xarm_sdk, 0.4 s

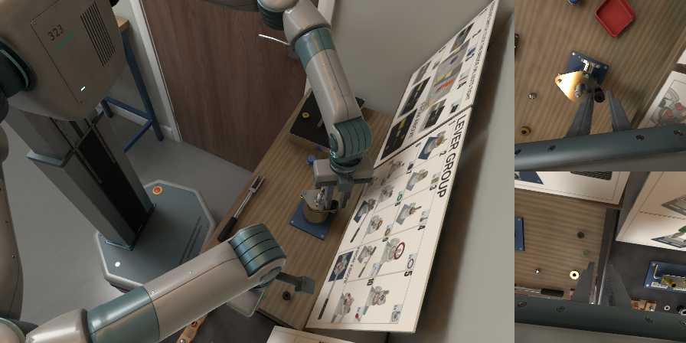R 609 -329 166, 0 0 -100, -20 -98 0, 24. L 737 -28 121, 8 -2 -100, 94 33 7, 28. Base. Camera 661 -497 903, -16 54 -83, 96 29 0
right.set_servo_cartesian([608.9, -328.5, 166.1, -179.8, 0.0, -11.8])
right.set_gripper_position(161)
left.set_servo_cartesian([736.7, -28.1, 120.5, 175.9, 2.4, 109.3])
left.set_gripper_position(185)
base.move(0.0, 0.0, 0.0)

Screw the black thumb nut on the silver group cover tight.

right.set_servo_cartesian([609.0, -328.5, 166.0, -179.8, 0.0, -11.8])
left.set_servo_cartesian([736.2, -27.8, 120.3, 175.9, 2.6, 111.6])
